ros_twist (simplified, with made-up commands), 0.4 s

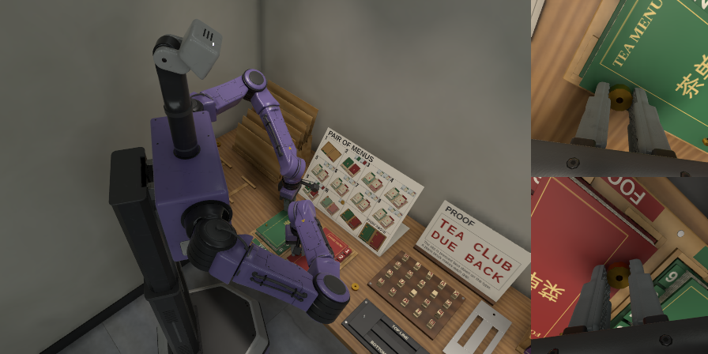R 358 -70 53, 0 0 -100, -97 24 0, 22. L 387 133 53, 0 0 -100, -66 -76 0, 23. Base. Camera 67 -757 1177, 17 68 -72, 97 -24 0

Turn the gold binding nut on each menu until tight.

right_twist: {linear: {x: 0.000, y: 0.000, z: 0.000}, angular: {x: 0.00, y: 0.00, z: 0.24}}
right_gripper: {position: 0.016}
left_twist: {linear: {x: 0.000, y: 0.000, z: 0.000}, angular: {x: 0.00, y: -0.01, z: 0.25}}
left_gripper: {position: 0.016}
cmd_vel: {linear: {x: 0.000, y: 0.000}, angular: {z: 0.000}}
